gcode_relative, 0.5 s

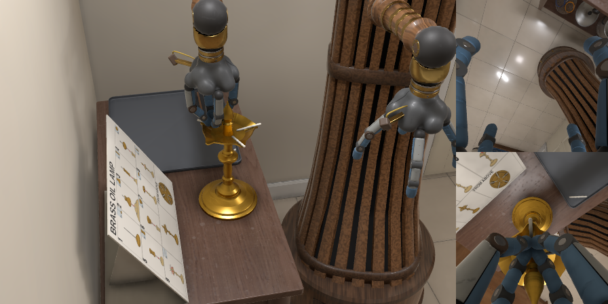R 422 -478 268, 0 1 -100, -42 91 1, 4, tips 0 -12 178, 11 -1 178, 0 12 178, -12 1 178. L 533 -13 289, 0 0 -100, 0 -100 0, 195, tips 0 110 179, 110 0 179, 0 -110 179, -110 0 179. Base. Camera 1589 -261 1134, -76 -12 -63, -15 99 0

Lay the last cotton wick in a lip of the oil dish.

T1 G91 G1 X-34.9 Y-44.6 Z16.8 A-0.1 B0.0 C-1.0 S15.0
T1 M100 (thumb) 0.0 1.0 -0.4
T1 M100 (index) 1.2 0.1 0.4
T1 M100 (middle) 0.2 1.3 0.5
T1 M100 (ring) -1.5 -0.1 0.5
